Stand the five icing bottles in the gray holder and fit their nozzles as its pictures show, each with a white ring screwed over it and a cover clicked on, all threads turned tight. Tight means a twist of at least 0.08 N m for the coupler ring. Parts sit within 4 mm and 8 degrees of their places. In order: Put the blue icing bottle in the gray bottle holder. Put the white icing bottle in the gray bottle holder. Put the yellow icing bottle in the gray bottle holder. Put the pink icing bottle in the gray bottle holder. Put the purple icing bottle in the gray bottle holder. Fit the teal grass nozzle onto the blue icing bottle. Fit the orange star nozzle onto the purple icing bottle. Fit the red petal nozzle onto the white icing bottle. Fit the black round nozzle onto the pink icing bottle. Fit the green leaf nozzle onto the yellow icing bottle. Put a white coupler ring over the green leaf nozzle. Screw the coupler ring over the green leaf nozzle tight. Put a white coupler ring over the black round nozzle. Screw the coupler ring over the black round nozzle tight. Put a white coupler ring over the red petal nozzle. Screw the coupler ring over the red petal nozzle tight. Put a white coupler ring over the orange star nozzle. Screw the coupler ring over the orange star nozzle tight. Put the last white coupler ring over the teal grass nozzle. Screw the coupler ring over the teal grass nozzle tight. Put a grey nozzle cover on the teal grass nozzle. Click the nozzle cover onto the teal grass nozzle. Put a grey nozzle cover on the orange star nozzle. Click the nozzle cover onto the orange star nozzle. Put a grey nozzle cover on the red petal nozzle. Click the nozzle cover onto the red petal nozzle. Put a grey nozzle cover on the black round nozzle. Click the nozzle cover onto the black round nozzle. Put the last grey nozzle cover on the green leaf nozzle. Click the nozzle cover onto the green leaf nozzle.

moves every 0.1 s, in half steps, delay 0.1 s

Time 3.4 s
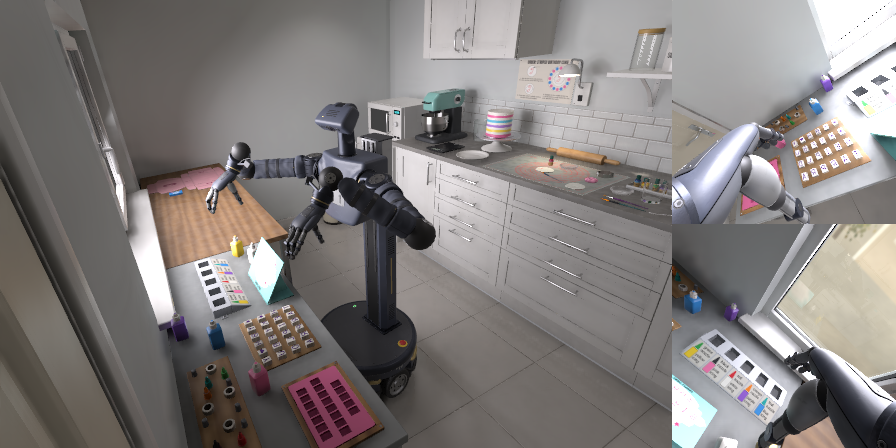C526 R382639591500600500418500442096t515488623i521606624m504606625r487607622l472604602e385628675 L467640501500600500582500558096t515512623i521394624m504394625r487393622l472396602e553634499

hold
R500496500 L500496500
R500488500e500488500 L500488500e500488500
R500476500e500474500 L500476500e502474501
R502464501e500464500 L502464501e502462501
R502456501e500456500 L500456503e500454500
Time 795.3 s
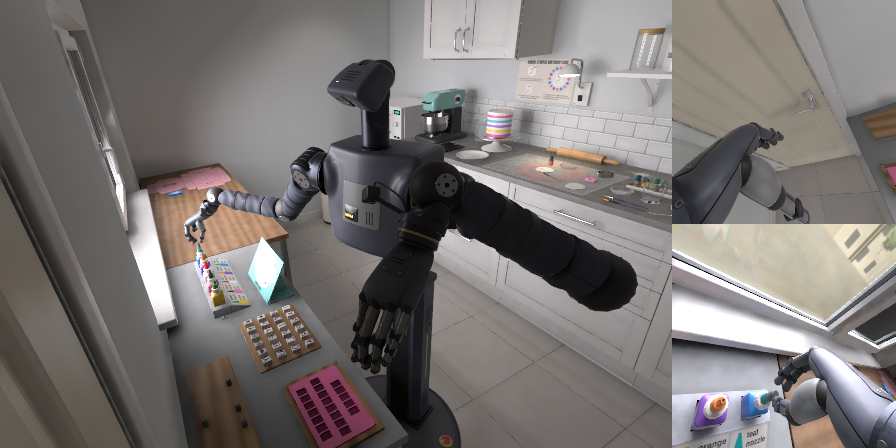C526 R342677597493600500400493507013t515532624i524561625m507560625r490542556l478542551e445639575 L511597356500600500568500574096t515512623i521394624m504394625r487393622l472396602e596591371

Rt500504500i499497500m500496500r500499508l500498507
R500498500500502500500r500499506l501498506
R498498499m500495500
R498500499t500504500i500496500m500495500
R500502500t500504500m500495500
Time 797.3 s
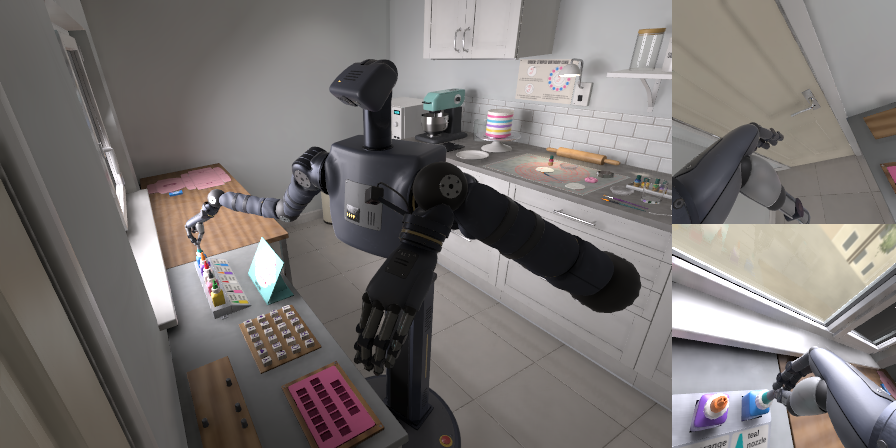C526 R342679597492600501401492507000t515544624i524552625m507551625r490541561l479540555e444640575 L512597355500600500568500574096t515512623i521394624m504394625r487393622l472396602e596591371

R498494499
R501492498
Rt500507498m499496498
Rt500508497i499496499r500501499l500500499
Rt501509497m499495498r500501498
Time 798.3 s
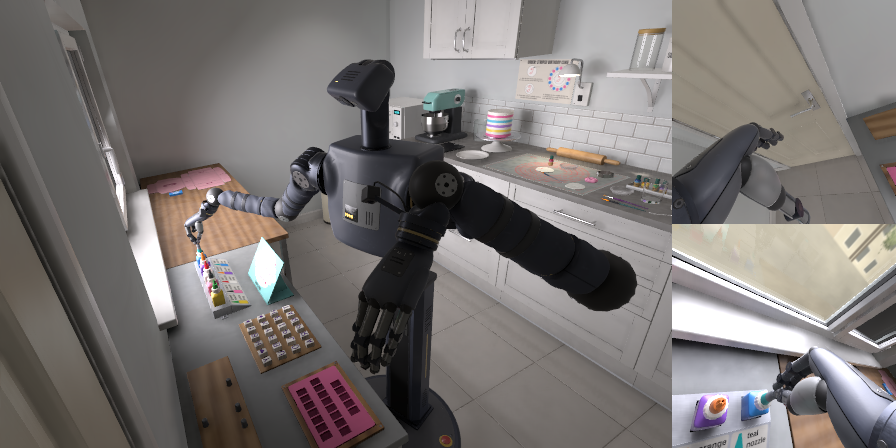C526 R341678597493600500400493507000t515544624i524552625m506550625r490542559l478540553e444639575 L511597356500600500568500574096t515512623i521394624m504394625r487393622l472396602e596591371

Rm500498499r500499502l500500501
Rl501499502
Rt500503499m500499499
Rt500501499i499500499m500500499r500500501l500500501
R503500499t500496500i500504500m500505500r500500502l500500502
R504502500t500489500i501509500m500511500r500498504l500500503
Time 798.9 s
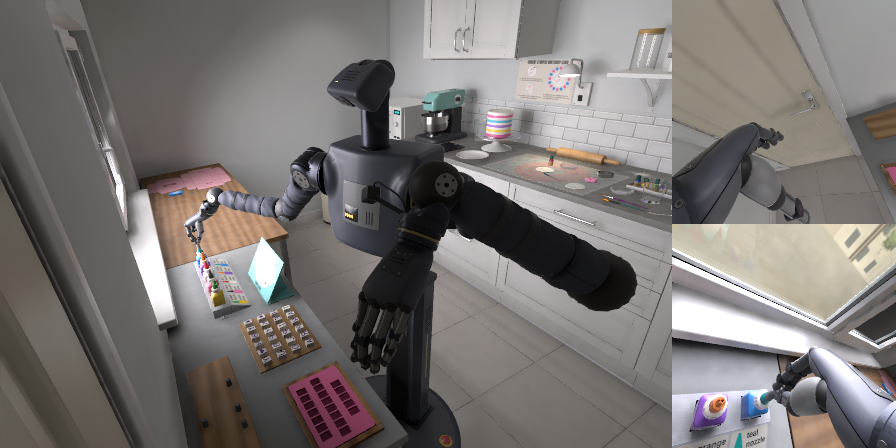C526 R342678597493600500400493507000t515543624i524552625m506551625r490541560l479540554e445639575 L511597356500600500568500574096t515512623i521394624m504394625r487393622l472396602e596591371

Rt500488501i501511501m500512500l500500503
R500504500i500508500r500498503l500500502
R500508500r500500502l500500502
R500514500
R500520500r500501501
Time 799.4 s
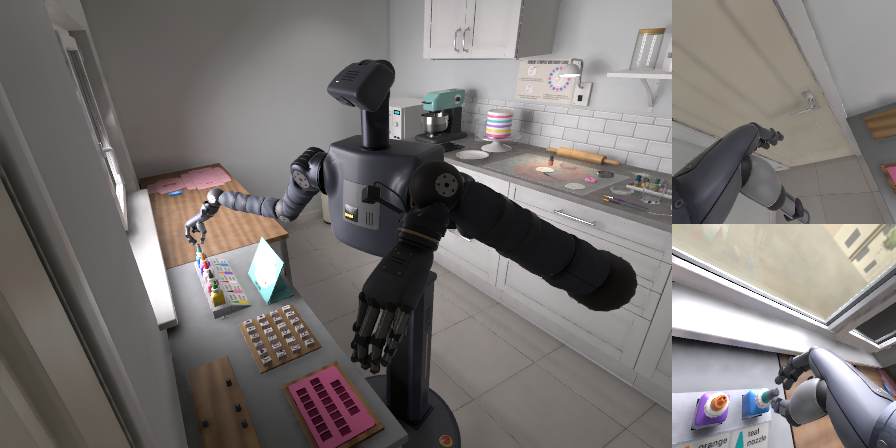C526 R342679597493600500400493507017t515531624i524563625m506563625r490539564l478540558e445640575 L511597356500600500568500574096t515512623i521394624m504394625r487393622l472396602e596591371

R500516500r500501501l501499501
R500508500
hold
hold
hold
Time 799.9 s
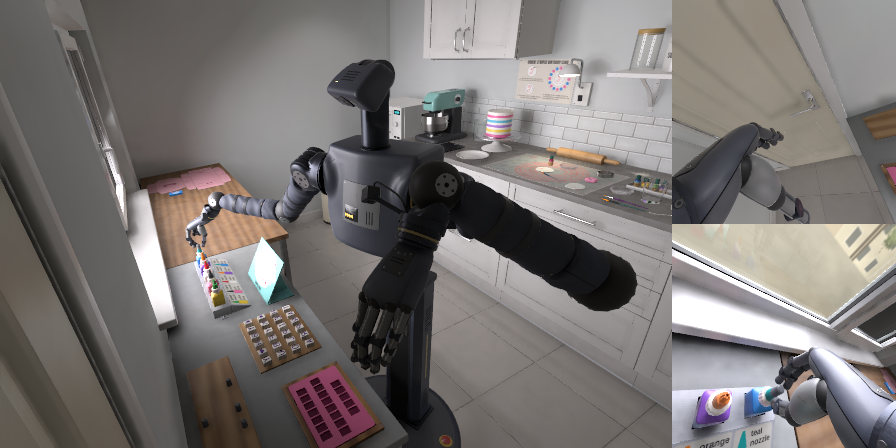C526 R342682597493600500400493507018t515530625i524563625m506564625r490540566l479539559e445640574 L511597356500600500568500574096t515512623i521394624m504394625r487393622l472396602e596591371

hold
hold
R501498498
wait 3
R500500500500502500500t500506500i500496500m500496500
hold
Ri500496500m500495500
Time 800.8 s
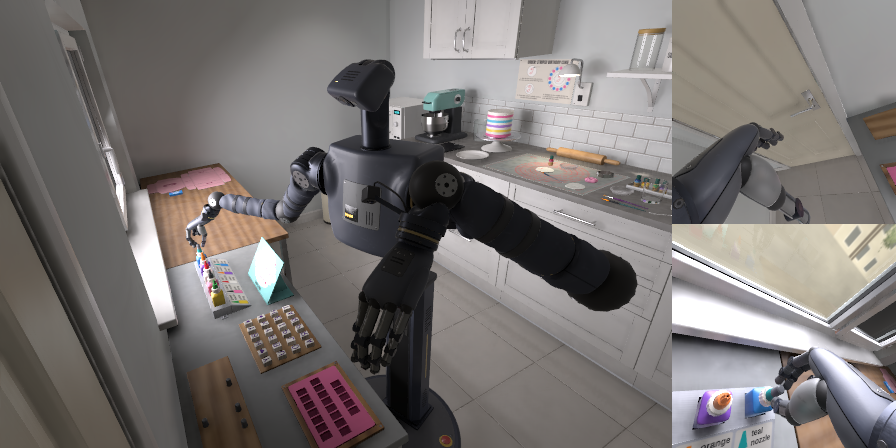C526 R342682597493600500401493508017t515531625i524563625m506563625r490540566l479539559e445640574 L511597356500600500568500574096t515512623i521394624m504394625r487393622l472396602e596591371

Rt500504500i500496500m500495500
R500498500500498500500t500503499i500499500m500499500
R500496500t500506498i499498499m500499499r500500498l500500498
R500490500i499499499m500500499r500500497
R500486500i499498499l500500497
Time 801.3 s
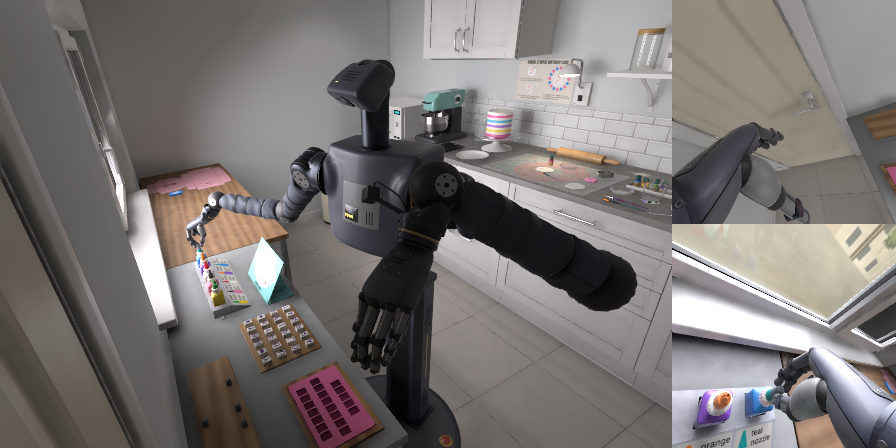C526 R342681597494600500400494507007t515537624i524560625m506558625r490540565l479539558e445640574 L511597356500600500568500574096t515512623i521394624m504394625r487393622l472396602e596591371

R500488500t501505498i499497499m500498499r500500497
R500494500t501505498i499496499r500500497l500500498
Rt501506498l501501498
R500498500t501507498i499495499m500497499r500500497l501501498
Rt501508497i499495498l500501498
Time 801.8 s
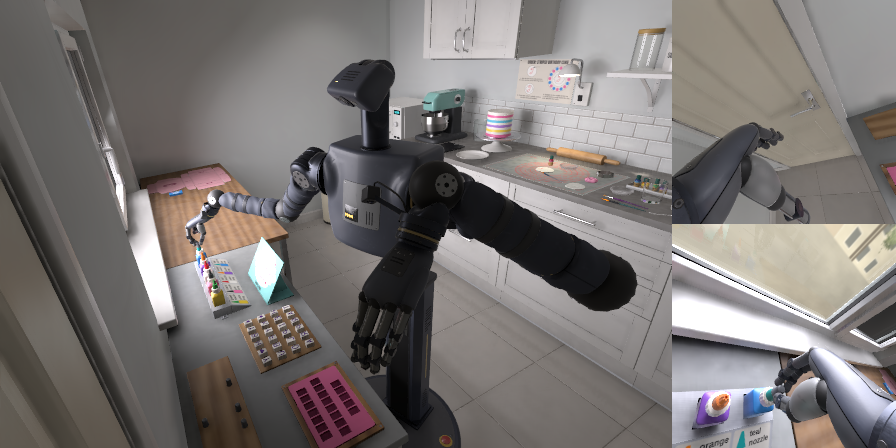C526 R342680597493600500400493507007t515537624i523560625m506558625r491540561l479540555e445640575 L511597356500600500568500574096t515512623i521394624m504394625r487393622l472396602e596591371

Rm500497498r500500497l500500498
Rt501509497i499494498m500496498r499501498l500500498
R500502500t501506499i500497499m500498499r500500499l500500499
R500508500500502500500t500501500i500499500m500500501r500500501l500500501
R500512500t500499500i500501500m500502500
